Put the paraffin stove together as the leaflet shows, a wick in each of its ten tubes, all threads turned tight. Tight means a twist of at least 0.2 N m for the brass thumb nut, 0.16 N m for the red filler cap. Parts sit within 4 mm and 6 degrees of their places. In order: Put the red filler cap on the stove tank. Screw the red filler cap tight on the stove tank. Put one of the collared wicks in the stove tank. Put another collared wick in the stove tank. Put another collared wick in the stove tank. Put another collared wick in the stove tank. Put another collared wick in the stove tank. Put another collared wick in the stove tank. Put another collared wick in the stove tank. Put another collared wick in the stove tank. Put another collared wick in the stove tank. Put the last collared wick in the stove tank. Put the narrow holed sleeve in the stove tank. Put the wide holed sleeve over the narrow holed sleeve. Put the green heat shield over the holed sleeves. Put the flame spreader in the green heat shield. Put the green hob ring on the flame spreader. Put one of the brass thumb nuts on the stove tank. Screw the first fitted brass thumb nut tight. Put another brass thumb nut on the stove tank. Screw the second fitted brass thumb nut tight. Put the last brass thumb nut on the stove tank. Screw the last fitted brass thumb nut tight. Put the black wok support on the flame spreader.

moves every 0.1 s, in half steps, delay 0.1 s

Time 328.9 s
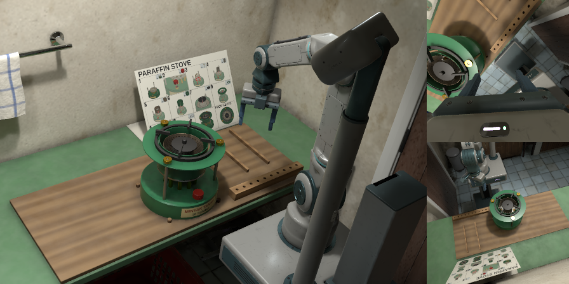C536 R561736602499600499599501486080e598640532

done
